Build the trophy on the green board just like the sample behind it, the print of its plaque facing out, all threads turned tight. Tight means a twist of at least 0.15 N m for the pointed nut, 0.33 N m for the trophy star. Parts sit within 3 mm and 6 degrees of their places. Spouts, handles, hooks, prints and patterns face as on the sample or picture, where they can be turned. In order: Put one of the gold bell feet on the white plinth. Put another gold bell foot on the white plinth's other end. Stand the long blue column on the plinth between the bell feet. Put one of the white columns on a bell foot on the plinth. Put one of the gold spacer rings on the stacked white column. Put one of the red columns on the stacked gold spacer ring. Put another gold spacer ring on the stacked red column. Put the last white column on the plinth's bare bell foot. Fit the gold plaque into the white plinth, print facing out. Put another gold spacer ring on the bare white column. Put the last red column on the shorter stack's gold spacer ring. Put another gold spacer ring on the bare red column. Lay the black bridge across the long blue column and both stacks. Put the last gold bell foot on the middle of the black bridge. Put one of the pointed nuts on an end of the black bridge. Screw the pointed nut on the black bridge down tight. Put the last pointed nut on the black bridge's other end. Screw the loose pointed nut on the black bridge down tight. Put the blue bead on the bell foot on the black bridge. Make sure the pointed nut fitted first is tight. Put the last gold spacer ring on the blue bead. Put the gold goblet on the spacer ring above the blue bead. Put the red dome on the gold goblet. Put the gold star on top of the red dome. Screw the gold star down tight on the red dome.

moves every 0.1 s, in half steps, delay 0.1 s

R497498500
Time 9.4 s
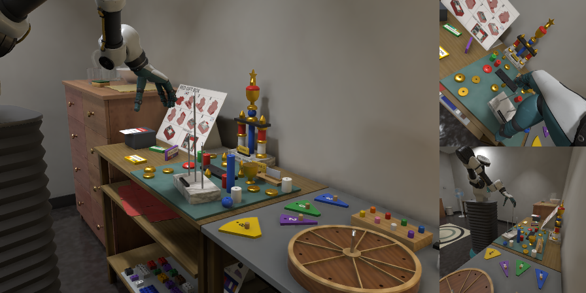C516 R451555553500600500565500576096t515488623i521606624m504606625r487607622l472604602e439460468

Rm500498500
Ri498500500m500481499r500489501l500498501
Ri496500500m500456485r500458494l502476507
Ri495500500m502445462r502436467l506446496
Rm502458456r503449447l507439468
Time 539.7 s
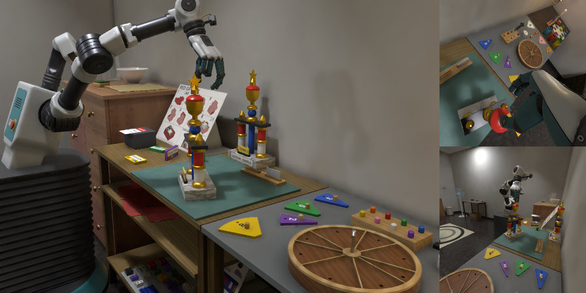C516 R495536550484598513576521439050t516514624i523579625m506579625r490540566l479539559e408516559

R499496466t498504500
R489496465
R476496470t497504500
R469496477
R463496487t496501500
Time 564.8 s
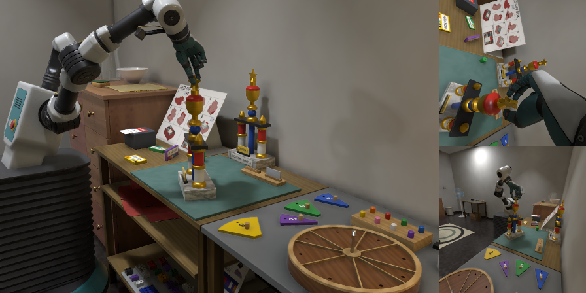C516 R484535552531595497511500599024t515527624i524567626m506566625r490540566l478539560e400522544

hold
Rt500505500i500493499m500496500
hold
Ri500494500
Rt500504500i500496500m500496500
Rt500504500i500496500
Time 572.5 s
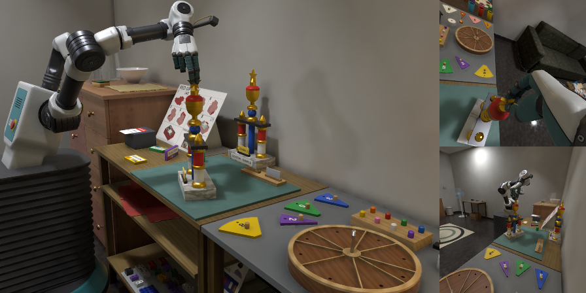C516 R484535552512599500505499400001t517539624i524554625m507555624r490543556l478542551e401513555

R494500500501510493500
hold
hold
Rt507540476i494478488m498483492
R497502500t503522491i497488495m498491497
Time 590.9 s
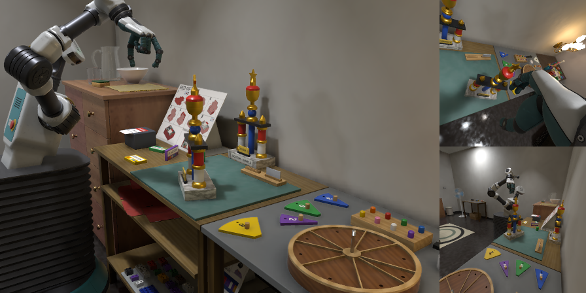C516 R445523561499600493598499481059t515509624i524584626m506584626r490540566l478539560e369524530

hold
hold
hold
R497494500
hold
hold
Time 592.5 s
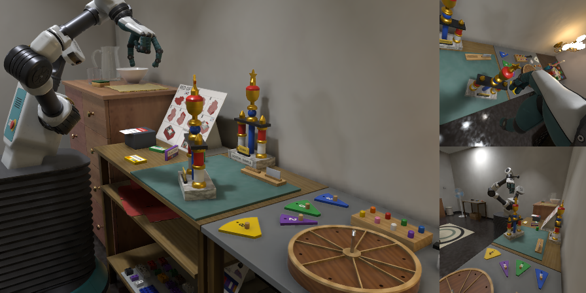C516 R445523560499600493598500481059t515509624i524584626m506584626r490540566l478539560e369524530

done
